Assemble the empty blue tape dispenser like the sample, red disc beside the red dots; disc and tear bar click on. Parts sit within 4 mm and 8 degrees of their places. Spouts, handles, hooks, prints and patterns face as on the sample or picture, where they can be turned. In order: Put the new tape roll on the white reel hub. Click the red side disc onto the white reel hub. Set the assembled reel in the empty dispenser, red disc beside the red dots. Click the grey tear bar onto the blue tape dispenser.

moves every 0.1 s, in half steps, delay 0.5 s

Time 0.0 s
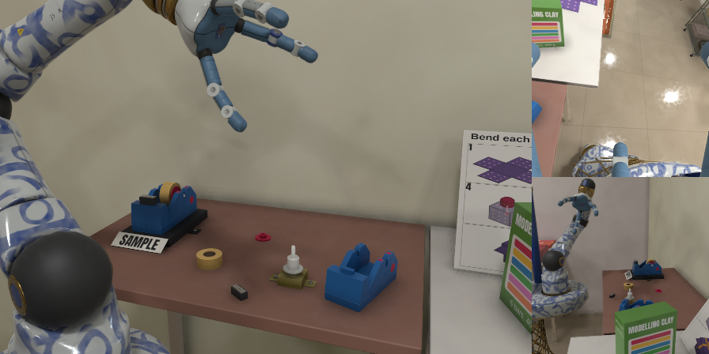C517 R504509394576550458444517419142t500418647i571541647m429541647e390525424

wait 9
R500502502
R504514510504494506500t500506500i495497500m505497500
R509528520510486512500t500512500i490494500m510494500
R513542526513480516500t500511500i490494500m510494500
R515554535515476521500t500509499i491495499m509495499
R517558539517474523500t500506500i491495500m509495500
R517556539517474523500t500505500i491495500m509495500
R517556539517474523500t500506500i496498500m504498500
R517558539519474523500t500507500i496498500m504498500
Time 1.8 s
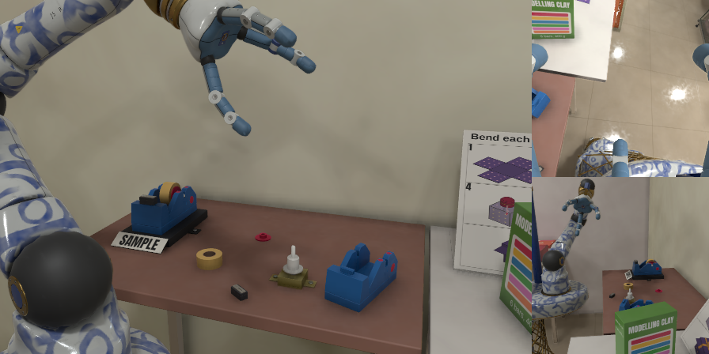C517 R505514397575556466449517416130t500427647i563537647m437537647e390523422

R517558539519474523500t500499500i496498500m504498500
R517556539517474523500t500507501i483490499m517490499
R517558539517474523500t500501500i499500500m501500500
R519558539519472523500t500506500i497498500m503498500e556450456
R519556537519472523500t500500499i508504500m492504500e566452456
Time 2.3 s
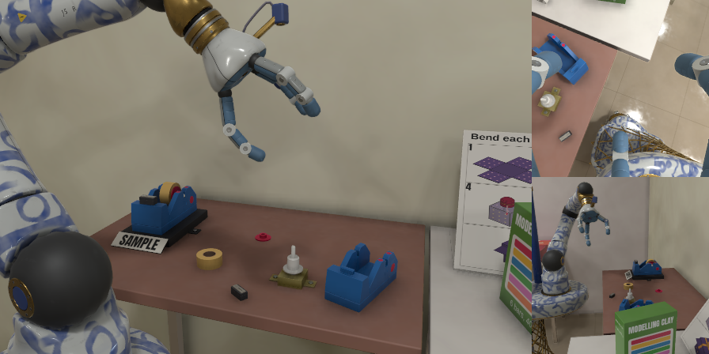C517 R509528408568573491465521409107t500436647i552530647m448530647e391512410

R519556537517474521500
R519558537517474521500
R521558537519474523500
R521558537517474523500i501501500m499501500
R521558537517474523500
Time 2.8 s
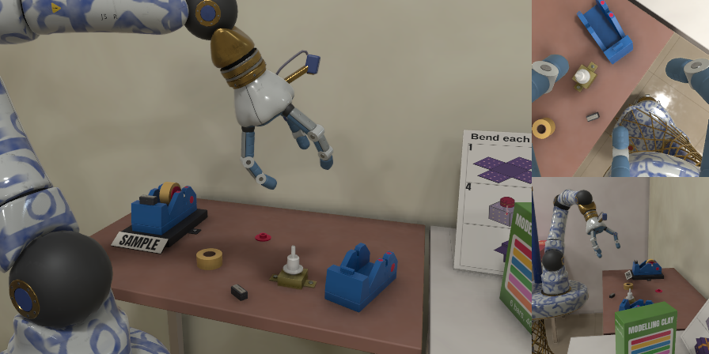C517 R514547421546586522484533407093t500442647i546527647m454526647e402498397

R521558537517474521500
R521554535517476521500
R517544529515480517500
R513532520512486510500
R506516510506494506500
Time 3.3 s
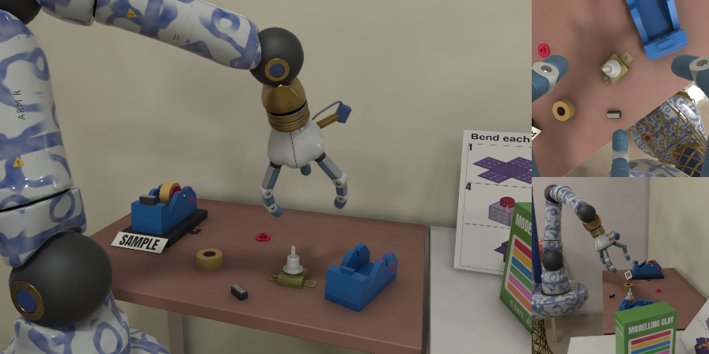C517 R519563432519587545498546411100t500442646i550529647m450529647e428487384

hold
hold
hold
hold
B500500503
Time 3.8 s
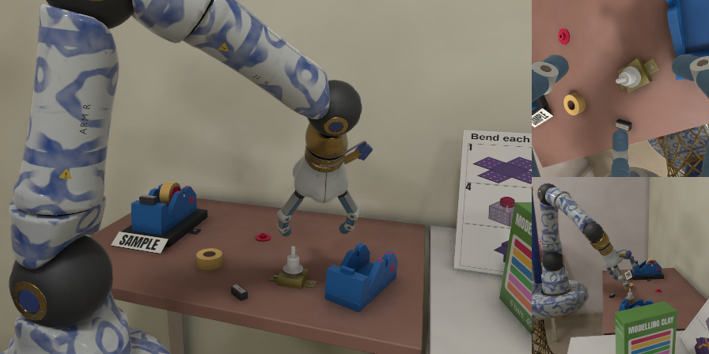C517 R522575440496582557506557418100t500442646i550529647m450529647e458487373

B498500514
B496501528
B495501542
B494501553
B493502562
B492502568
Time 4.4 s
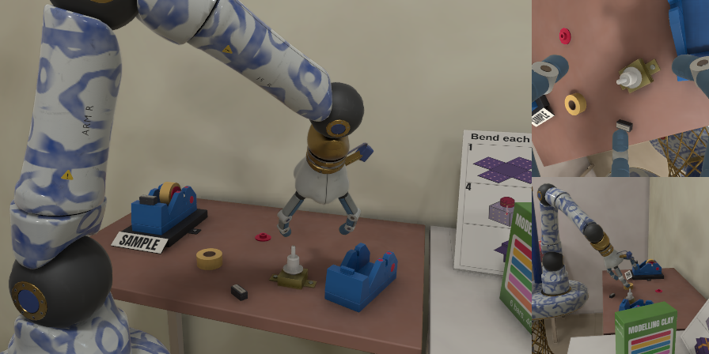C517 R522575440496582557506558418100t500442646i550529647m450529647e459487373

B491502570
B492501569
B492501565
B493501558
B494502548
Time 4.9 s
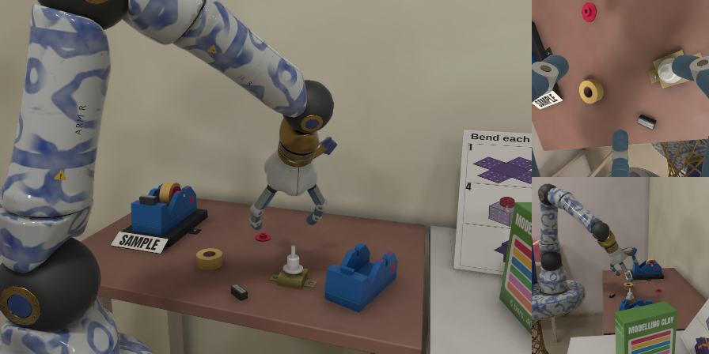C517 R506575451486582556520558421100t500442646i550529647m450529647e455487374

B496501535
B498500521
R502500500
hold
hold
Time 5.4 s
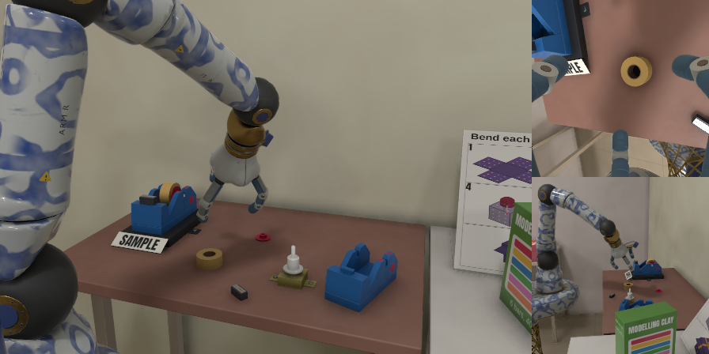C517 R481576461473582551538557427100t500442646i550529647m450529647e449487374

hold
R500524508498506500500t500505500i497498500m503498500
R499550516498514498500t500510500i492495500m508495500
R499572522496520498500t500503500i496498500m504498500
R497584524496522496500t500510500i486492499m514492499
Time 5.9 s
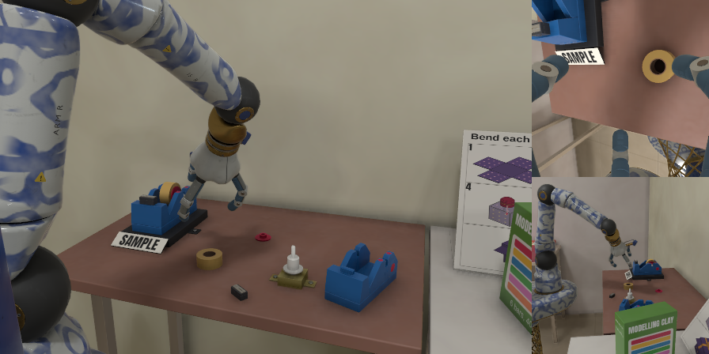C517 R470575463469582548544557431100t500442646i550529647m450529647e447487374

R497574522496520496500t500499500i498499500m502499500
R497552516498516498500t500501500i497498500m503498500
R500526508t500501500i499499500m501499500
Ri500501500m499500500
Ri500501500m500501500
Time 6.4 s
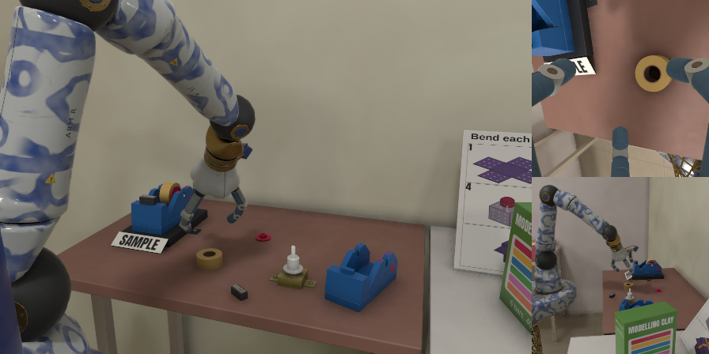C517 R470585466474583549538556426088t500449646i545526647m455526647e452489376

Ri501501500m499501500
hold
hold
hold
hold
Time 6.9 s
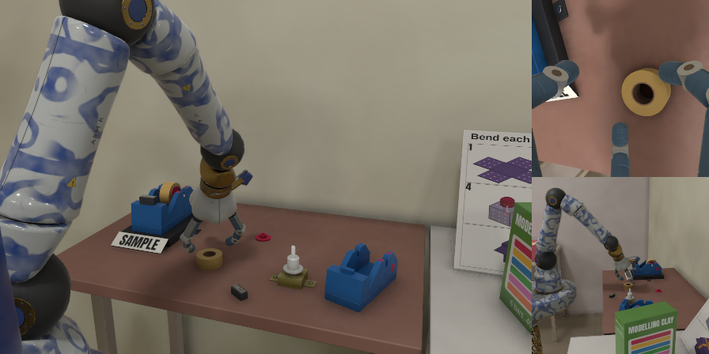C517 R471598470480584550530554421078t500452647i540523647m460523647e459492381

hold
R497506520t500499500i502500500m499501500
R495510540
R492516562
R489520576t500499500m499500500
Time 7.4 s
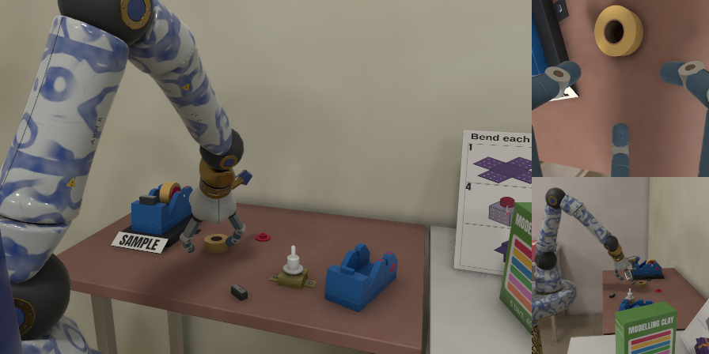C517 R470598470481584550530554421078t500453647i541524647m459524647e459492381

R489522582
R491520578500502498500e514532561
R492516562
R495510542
R497504520
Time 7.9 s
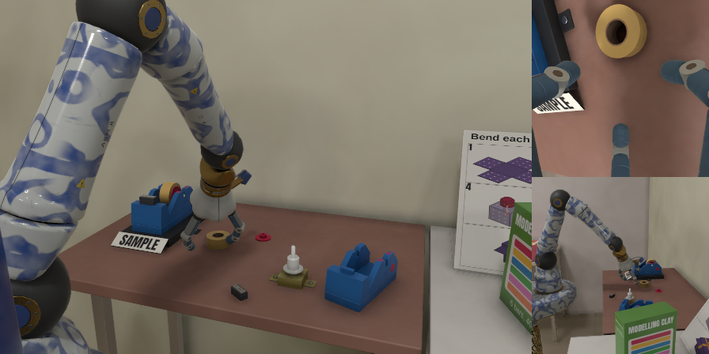C517 R469600478480584550530554421080t500452646i542524647m459524647e462495387

hold
R500500500
hold
R500496500i499500500m501500500
R504480500t500504500i495497500m505497500
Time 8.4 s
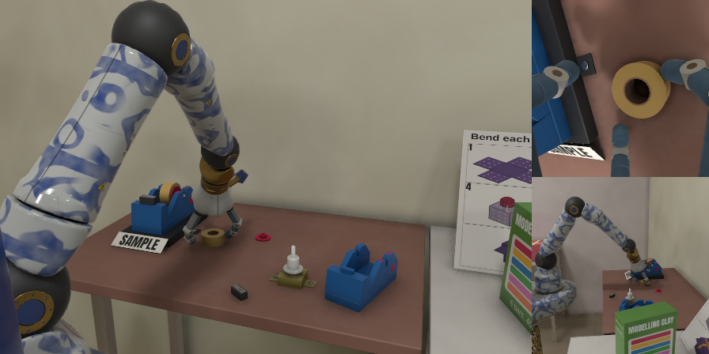C517 R467605495481585549530553421081t500451646i542524647m458524647e465502402

R506466502t500501500i499500500m501500500
R506484506
R506510508i501501500
R504526508
R500528506t500503500i497499500m502498500
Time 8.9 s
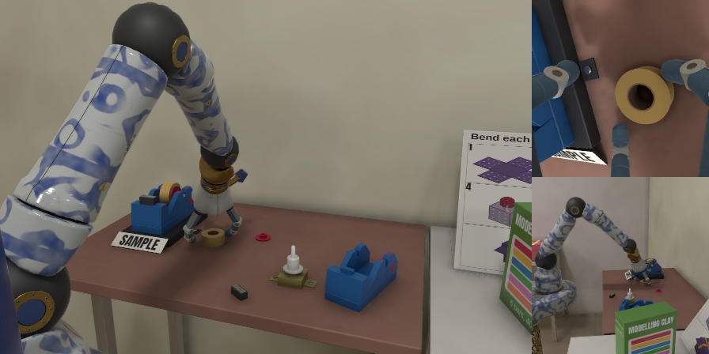C517 R467604497481585550530553421081t500451646i542524647m458524647e465502402

R498518502t500508495i493496494m507495493
R500506500t500512490i490494489m510494489
R500502498t500512488i490494487m510494487
R500504498t500508495i498499501m501499501
R500506500t500502503i496499504m504499504
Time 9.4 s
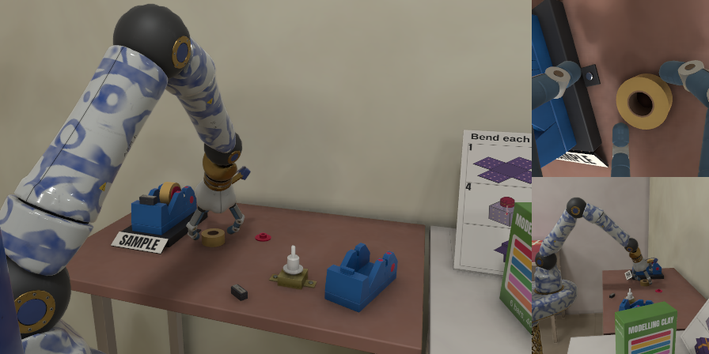C517 R468604498481585550530553421078t500453646i541523647m460524647e465503403

R500506500t500497507
Rt500499502i493497498m507497498
Ri493497496
hold
hold
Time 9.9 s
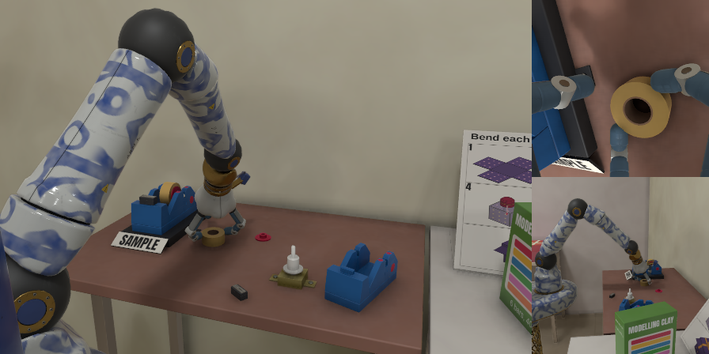C517 R468607498481585550530553421057t500467636i534518639m466518639e466504404

Ri494499498
hold
hold
hold
hold
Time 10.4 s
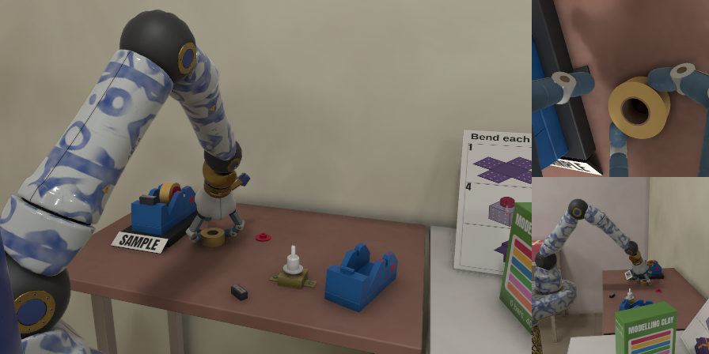C517 R468608498481585550530553421055t500467639i532516640m467516640e466504404

hold
R500500500
hold
hold
hold
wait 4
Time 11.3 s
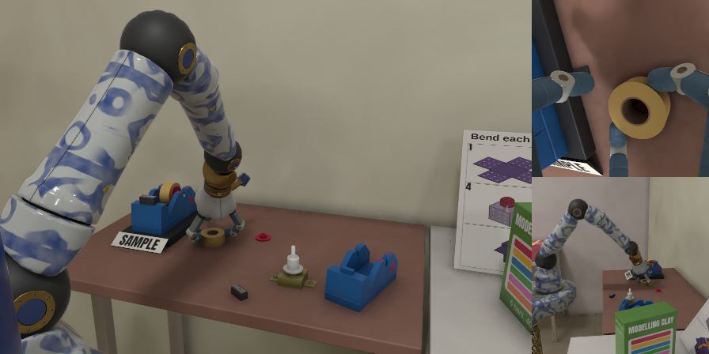C517 R468608498481585550530553421055t500466639i532516640m467516640e466504404

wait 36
R506488496500498500500
R514474488500496500500
R531466471500494500500
R550464454500492500500
R562464444500488502500
R566462440498488502500
R568462438498488500500e518492453
R568462438500488500500
R568464438500488500500
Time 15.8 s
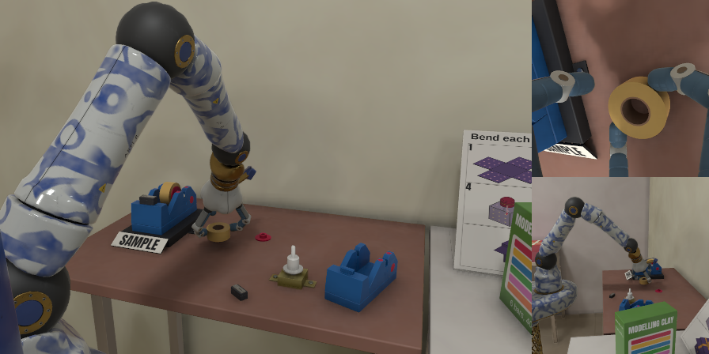C517 R472603495480585550532553422055t500466639i532516640m467516640e467502400

R564466442498488500500
R550472454498490502500
R535480469500494502500
R519490485
hold
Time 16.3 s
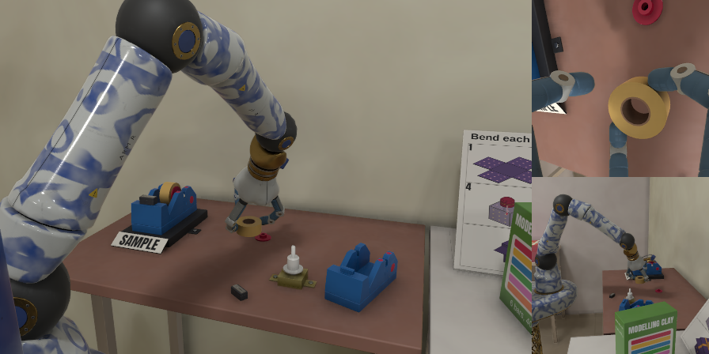C517 R490593479475584547540554426055t500466639i532516640m467516640e471499387

hold
hold
hold
hold
hold
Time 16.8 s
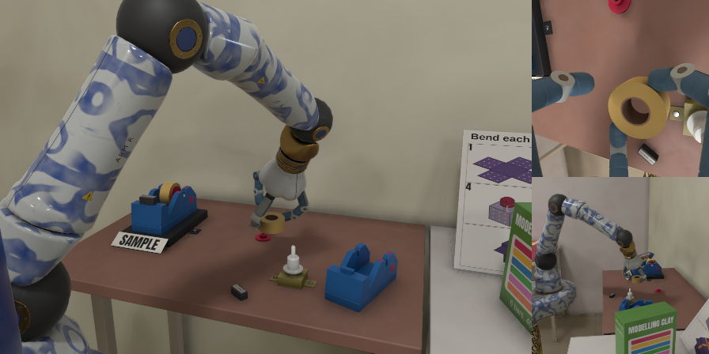C517 R501586467471584545545554429055t500466639i532516640m467516640e473499382

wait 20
R515496480498498498500
R529494459494498498500
R538492445494500498500
R540496443494500498500
R531512457494500498500
R519530477494500500500
R506540490
R502540496e520512499
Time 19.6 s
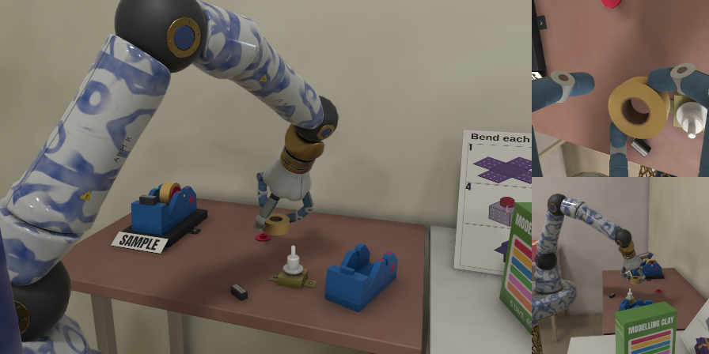C517 R505586463471585543546552428055t500466639i532516640m467516640e473498380

R500536498
R500530500
R498528502
R498524500
R500514500t500498502i497501501m504501501
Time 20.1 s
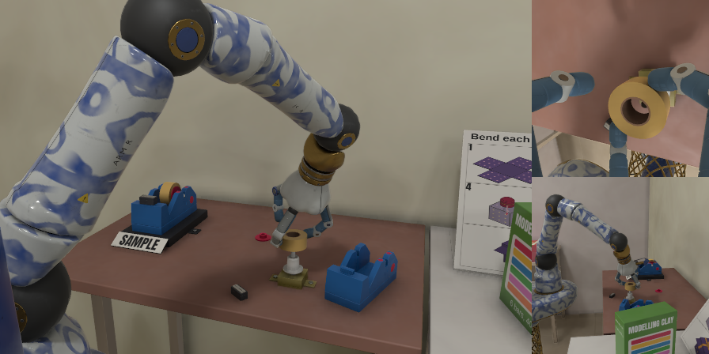C517 R512591453472588540547548426055t500466639i532516640m467516640e475499379

R500506500t500494505i502504505m499503504
Rt500491507i505505507m495505507
Rt500492505i505505505m495505505
hold
Ri501501501m499501501
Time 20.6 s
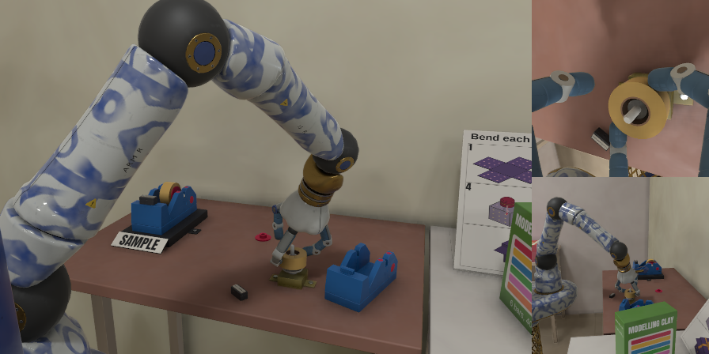C517 R512600453472588539547548426055t500466639i532516640m467516640e479502379

hold
R500494500
R500478500
R498468506500496498500
R495472520498488494500
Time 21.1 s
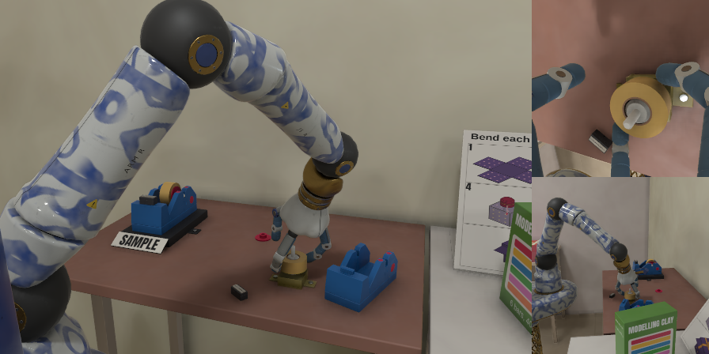C517 R512600453472588539547548426072t500456646i538522646m462522646e480502379

R491482536494478490500t500504495i496498495m504498495
R486494550492472486500t500508491i491495488m509495488
R482500555492468486500t500512487i490494486m510494486
R482504557494468486500t500512490i491494490m509495490
R484506559495468484500t500508495i491494496m509495496
R482508557493468484500i491495499m509495499e504526548
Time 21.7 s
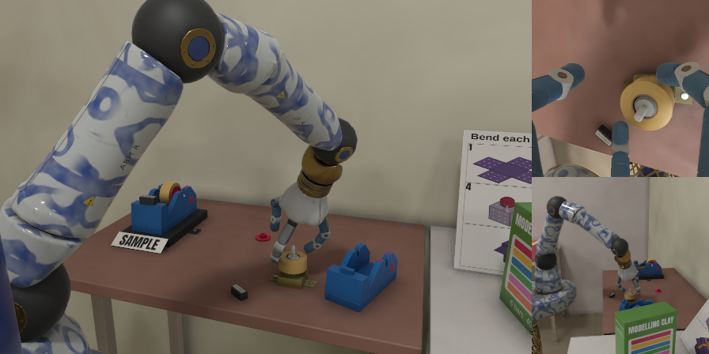C517 R511595455473588538551547428072t500456646i538522647m462522647e478501380

R482508557493468484500t500502500i495498500m506496500
R482510557494468486500t500504500i495498500m504497500
R482512557494468486500t500506500i496498500m504498500
R482514557495468484500t500507500
R482516555495468484500m502499500
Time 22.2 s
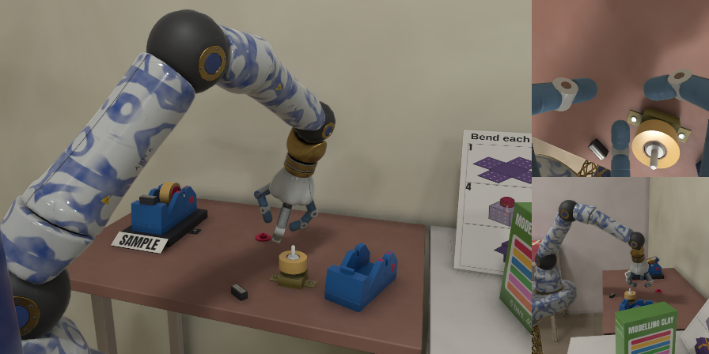C517 R507595470476594524576533444042t500471633i525514633m475515633e478506393

R482518555493468484500t500500499i498499499m502499499
R482520555493468484500t500501498i496497497m504497497
R482522553495468484500t500500499i500499500m500499500
R487524544494470486500t500502499i498498499m502498499
R489524530496478490500t500501501i502501501m498501501
